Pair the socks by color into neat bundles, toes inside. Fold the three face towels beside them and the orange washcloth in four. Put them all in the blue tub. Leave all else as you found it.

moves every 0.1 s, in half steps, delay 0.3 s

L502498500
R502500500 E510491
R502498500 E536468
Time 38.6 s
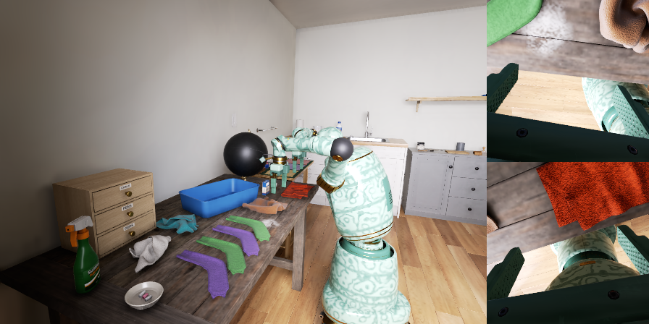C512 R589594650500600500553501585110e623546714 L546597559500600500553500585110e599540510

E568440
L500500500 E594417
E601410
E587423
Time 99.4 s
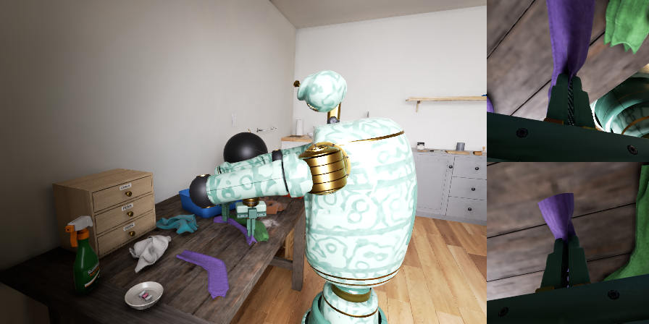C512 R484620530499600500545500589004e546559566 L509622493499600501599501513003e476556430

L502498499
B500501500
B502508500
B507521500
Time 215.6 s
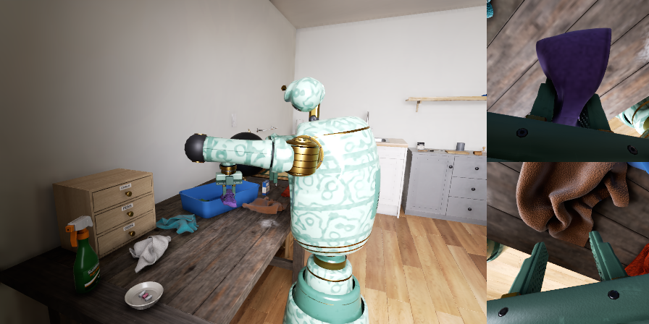C512 R545598605500600500477500597050e610545637 L487602530500600500599499514024e469532463

B500496500
B500497500
hold
hold
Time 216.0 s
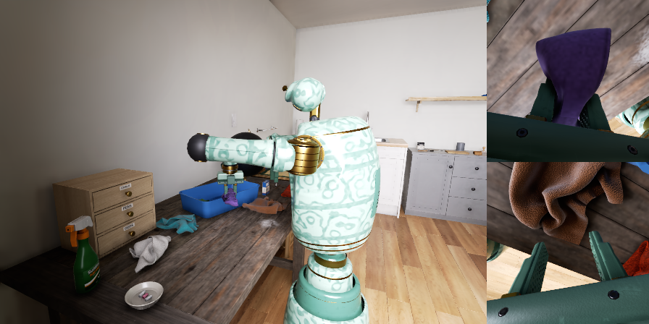C512 R547598607500600500477500597050e611545639 L488602533500600500599500514024e470532465

B501499500
B501497500
B500495500
B500494500
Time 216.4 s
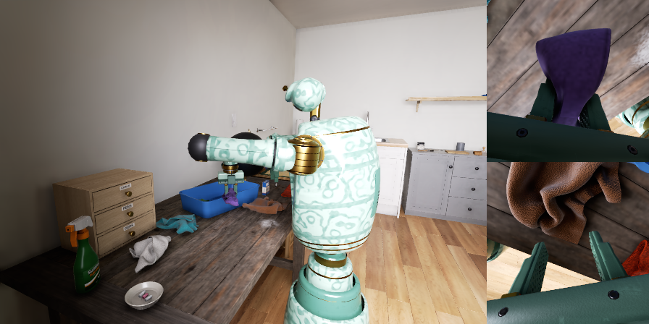C512 R547598608500600500477500597050e611545640 L489602534500600500599499514024e470532466

B500493500
B500492500
B500492500
B500491500
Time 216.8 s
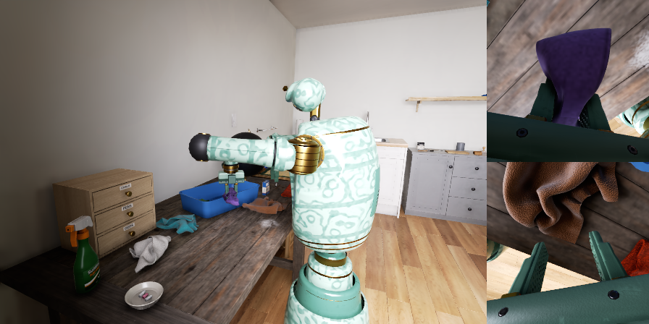C512 R548598610500600500477500597050e613545642 L490602536500600500599500514024e471532468

B500490500
B500490500
B500490500
B500490500
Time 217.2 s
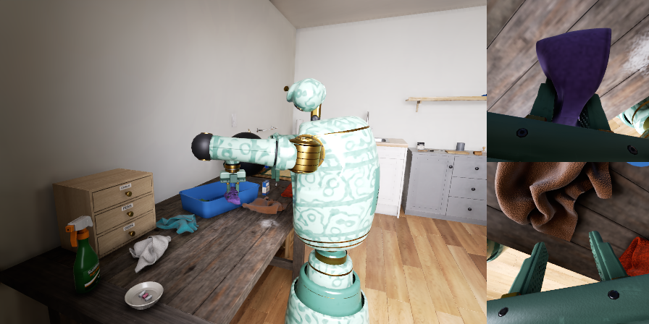C512 R549598613500600500477500597050e614545646 L491602539500600500599499514024e472532472

B500490500
B500490500
B500491500
B501493500
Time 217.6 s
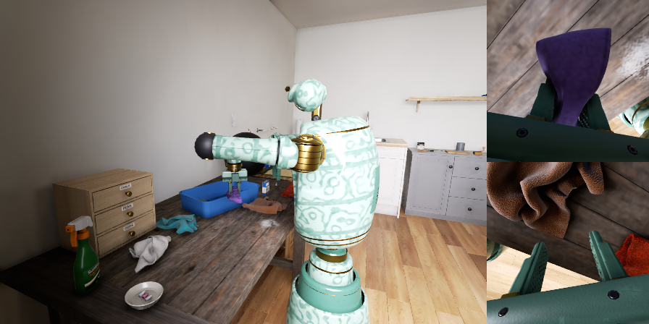C512 R551598617500600500477500597050e616545650 L493602543500600500599499514024e474532476

B501494500
B500495500
B500496500
B500497500
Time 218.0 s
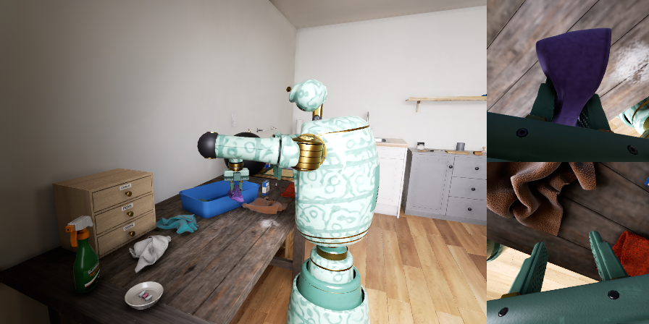C512 R553598621500600500477500597050e617545653 L494602546500600500599500514024e476532479

hold
hold
B500498500
B500496500
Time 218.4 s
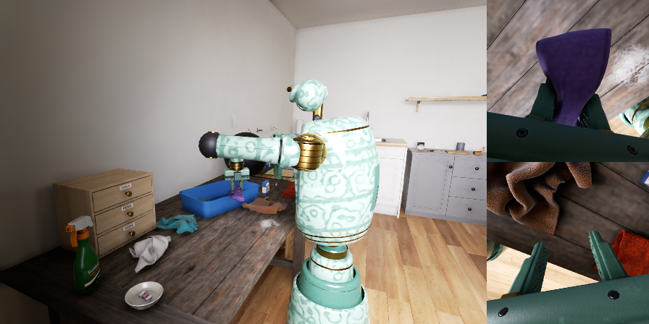C512 R553598622500600500477500597050e618545654 L495602548500600500599500514024e476532480

B500495500
B500495500
B500494500
B500492500
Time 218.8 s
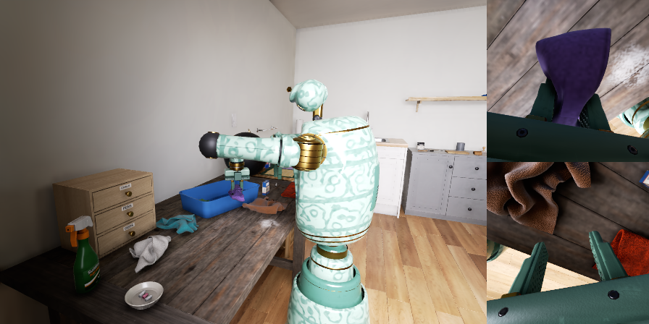C512 R554598623500600500477500597050e619545655 L496602549500600500599499514024e477532481

B500491500
B500490500
B500490500
B500490500
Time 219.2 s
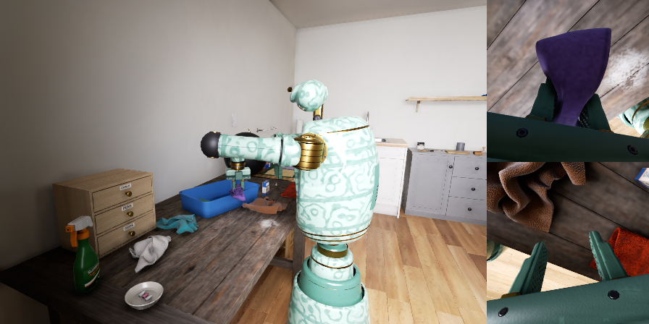C512 R555598626500600500477500597050e620545658 L497602552500600500599499514024e478532484

B500489500
B500490500
B501490500
B501491500
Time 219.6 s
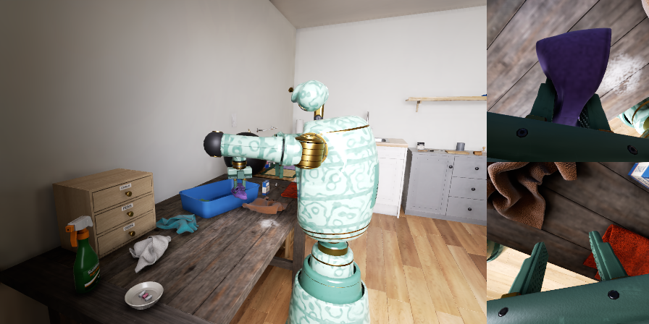C512 R557598630500600500477500597050e622545662 L499602555500600500599499514024e480532488

B500492501
B500492500
B500493500
B500494500
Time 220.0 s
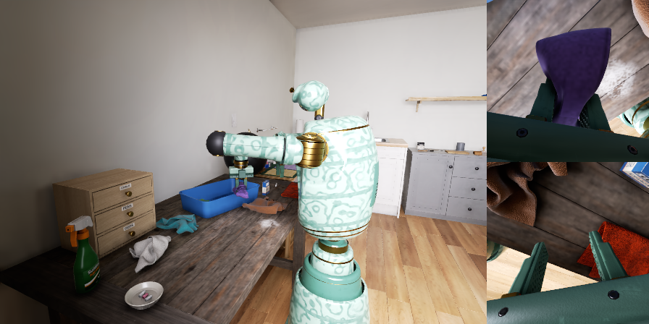C512 R559598634500600500477500597050e623545666 L500602559500600500599499514024e482532492

B500496500
B500497500
hold
hold
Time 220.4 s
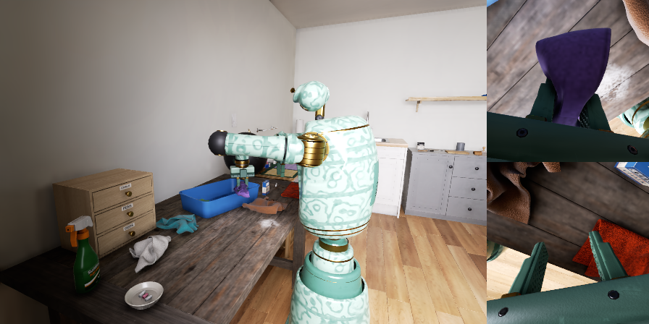C512 R560598636500600500477500597050e625545668 L502602562500600500599499514024e483532494

B500499500
B500497500
B500496500
B500494500
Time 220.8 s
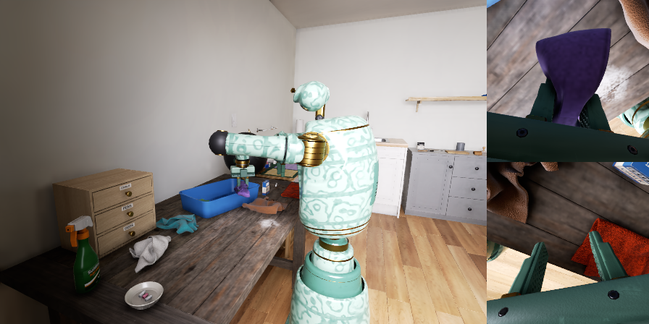C512 R560598637500600500477500597050e625545669 L502602562500600500599499514024e483532495

B500493500
B500492500
B500491500
B500491500
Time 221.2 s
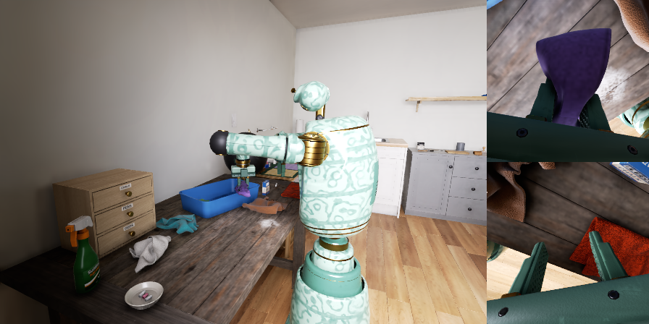C512 R561598639500600500477500597050e626545671 L503602564500600500599499514024e484532497

B500490500
B501490500
B501490500
B500490500
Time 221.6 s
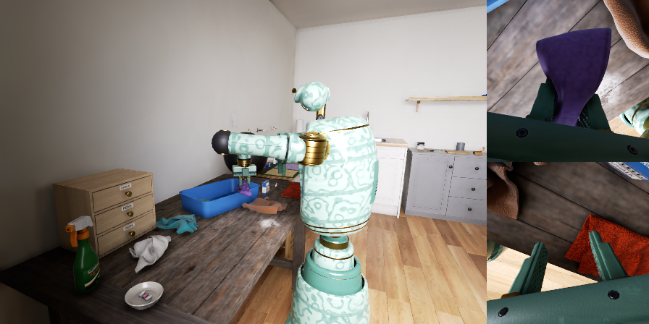C512 R563598642500600500477500597050e628545675 L505602568500600500599499514024e486532500

B500490500
B500490500
B500491500
B500493500
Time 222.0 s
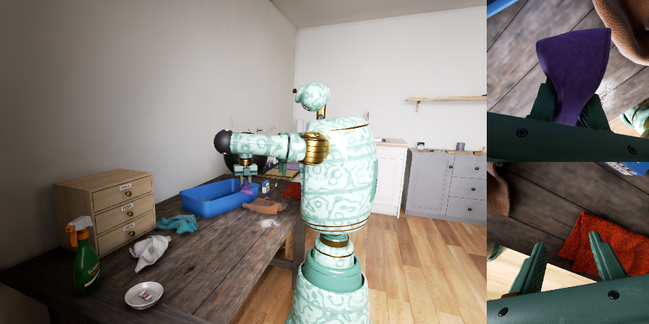C512 R564598646500600500477500597050e629545679 L506602572500600500599499514024e488532504

B500494500
B500494500
B500496500
B500497500
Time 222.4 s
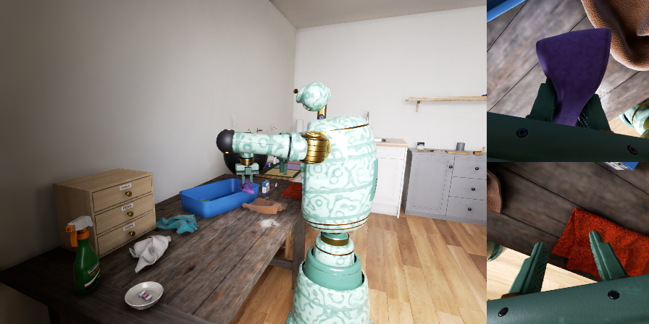C512 R566598650500600500477500597050e631545682 L508602575500600500599499514024e489532507

hold
hold
B500499500
B500497500
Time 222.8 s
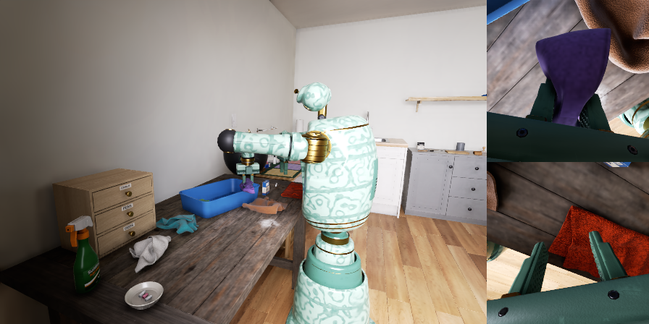C512 R567598651500600500477500597050e631545683 L509602577500600500599499514024e490532509

B500495500
B500494500
B500493500
B500492500
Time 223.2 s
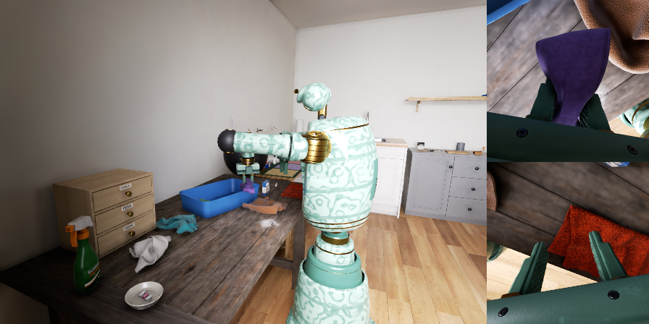C512 R567598652500600500477500597050e632545684 L509602577500600500599499514024e490532510

B500491500
B501491500
B501490500
B500490500
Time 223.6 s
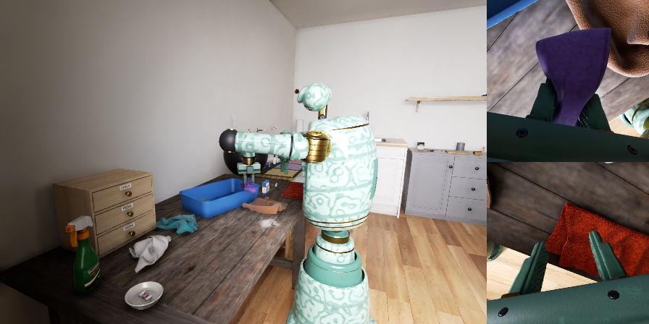C512 R569598655500600500477500597050e633545687 L510602580500600500599499514024e492532513

B500490500
B500490500
B500490501
B500491500
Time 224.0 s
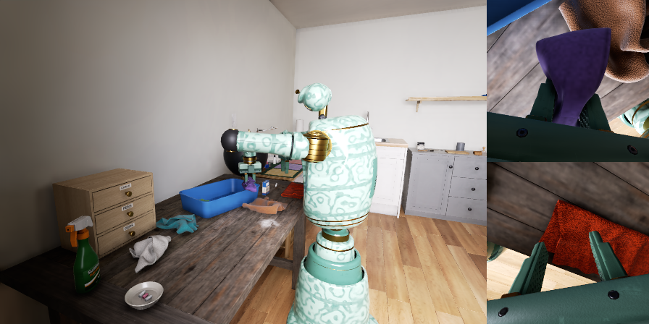C512 R570598659500600500477500597050e635545691 L512602584500600500599499514024e493532517

B500492500
B500492500
B500493500
B500495500
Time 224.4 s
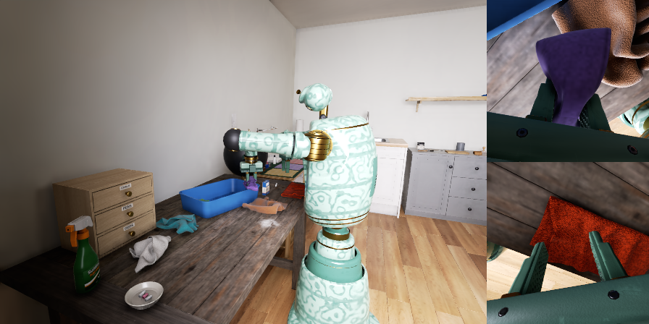C512 R572598663500600500477500597050e637545695 L514602588500600500599499514024e495532520

B500496500
hold
hold
B500499500
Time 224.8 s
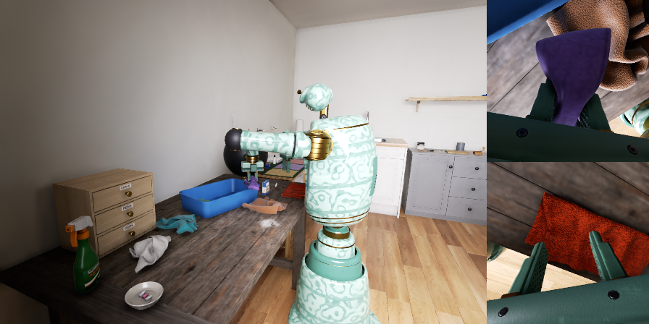C512 R573598665500600500477500597050e638545697 L515602591500600500599500514024e496532523

B500498500
hold
hold
hold
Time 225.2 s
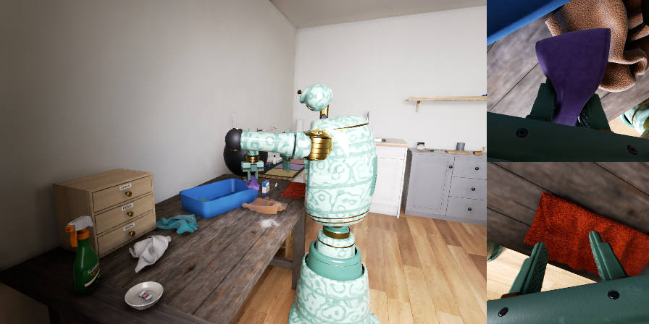C512 R573598665500600500477500597050e638545697 L515602591500600500599499514024e497532523

hold
hold
L470496497500512500500
L439494493500524500500
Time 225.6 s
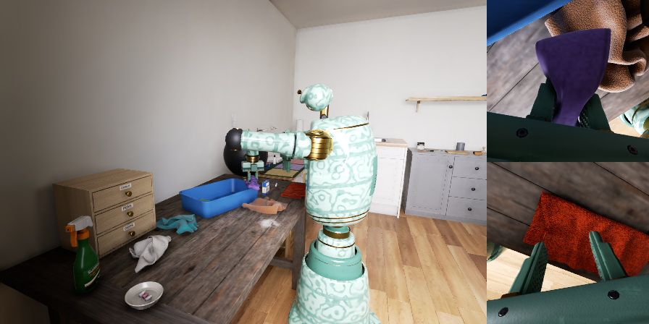C512 R573598666500600500477500597050e638545698 L515602591500600500599499514024e497532523

L430496491500528500500
L432496492501528502500
L433496494501526502500
L436496495501526502500
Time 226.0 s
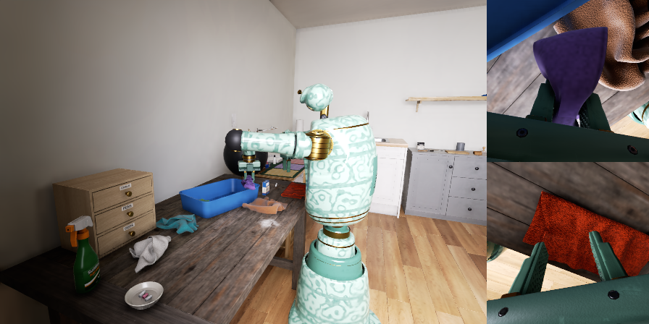C512 R573598666500600500477500597050e638545698 L507601590501600500600499502024e496534520

L437498497501528502500
L439498498501528502500
L442500499501526502500
L445500500501526502500
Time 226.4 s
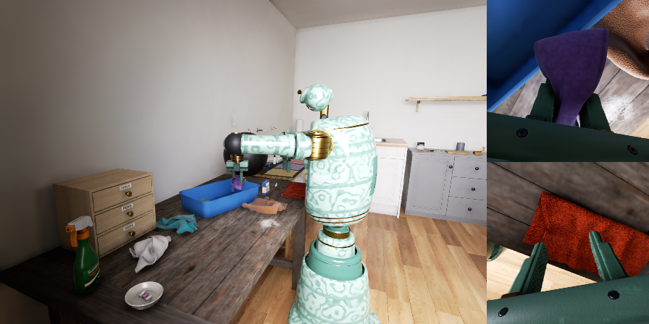C512 R573598666500600500477500597050e638545698 L492601589501600500598499482024e496537518

L445502501501526502500
L448502502502526504500
L449506504502526504500
L449512504502526504500
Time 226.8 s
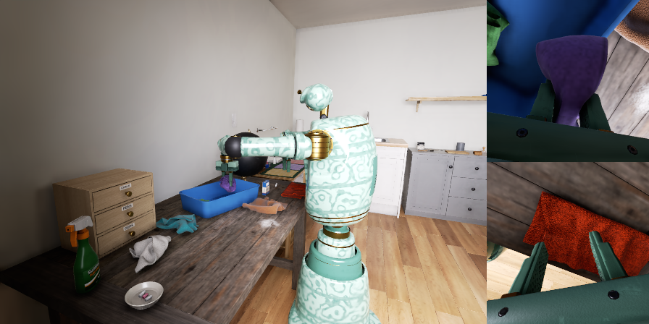C512 R573598666500600500477500597050e638545698 L480601589501600500592499462024e496540519

L452514505502526504500
L453516504502524504500
L456518505503524505500
L461520507503524505500
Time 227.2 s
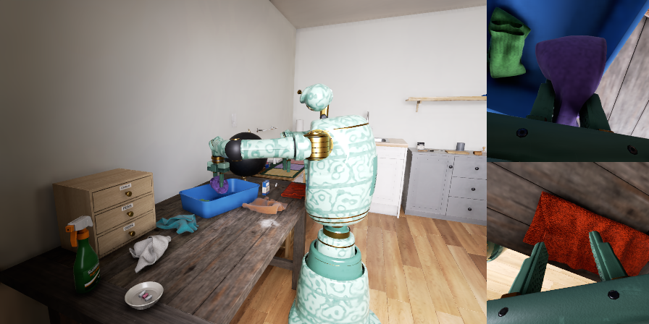C512 R573598666500600500477500597050e638545698 L468603590500600501583501444024e497544524

L477512507504514503500
L493502503501504502500
hold
L502498499
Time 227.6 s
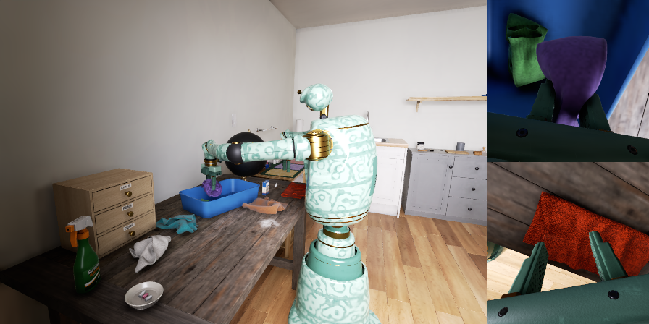C512 R573598666500600500477500597050e638545698 L459607591498600502572503430024e498548528

hold
hold
hold
L502524499499500498500
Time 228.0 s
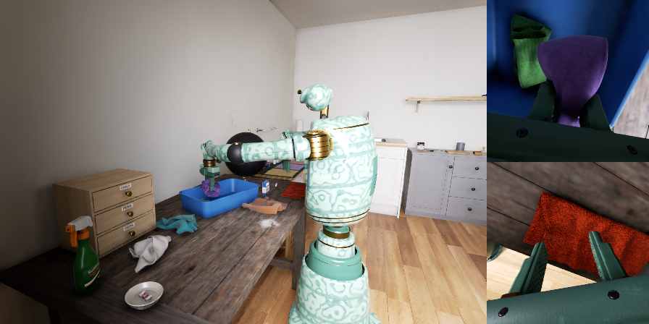C512 R573598666500600500477500597050e638545698 L459607591497600502571503430024e498548528

L504552498
L504560498499500498500
L504554498499500498500
L503548496497500499500
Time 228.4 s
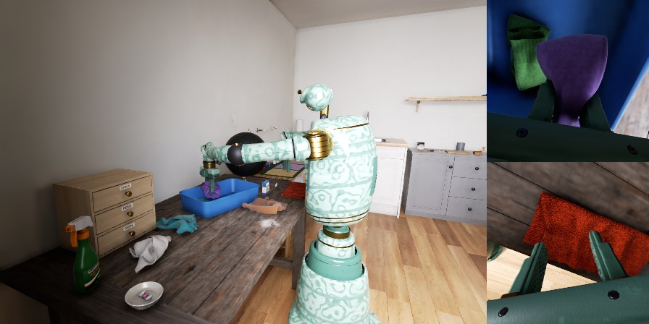C512 R573598666500600500477500597050e638545698 L459613591498600502571502430024e499551529

L504542498497500499500
L502538499499500498500
L500536500
L502534499
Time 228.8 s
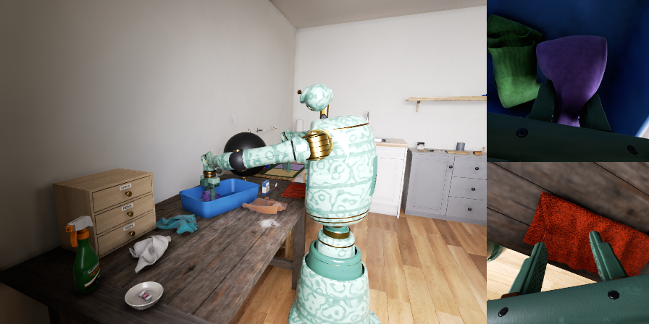C512 R573598666500600500477500597050e638545698 L460624590500600500571500430024e501556532

L502530499
L500522500
L500514500500500500509
hold
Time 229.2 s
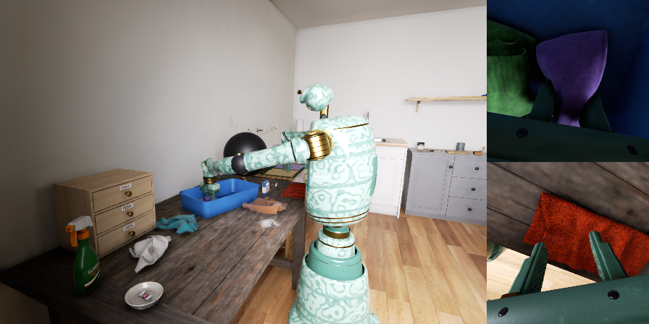C512 R573598666500600500477500597050e638545698 L460632590500600500571500430024e503560534

hold
hold
L500500500501500502508
hold
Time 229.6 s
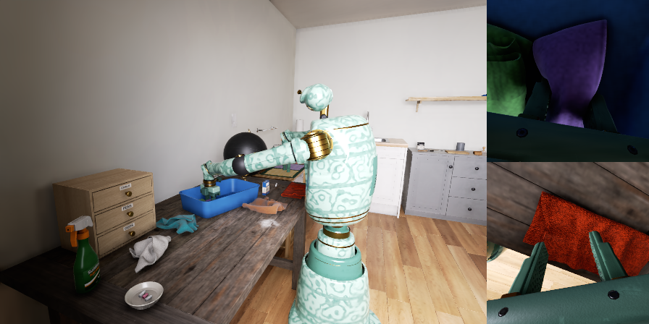C512 R573598666500600500477500597050e638545698 L459633590500600500571500430033e503561535

L502500499500500500508
L502498499
L500498500500500500509
L500498500
